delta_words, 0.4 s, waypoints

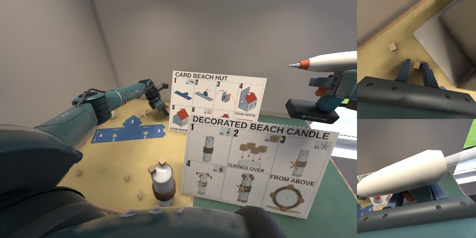R 362 172 306, 17 43 89, 98 0 -19, 55. L -76 540 635, 37 91 19, 46 0 -89, 30. Base. Camera 564, 0 69 73, 100 0 0

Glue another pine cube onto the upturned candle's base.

R up 1 tipaway 0 close 3 L down 13 tipaway 0 B500500500
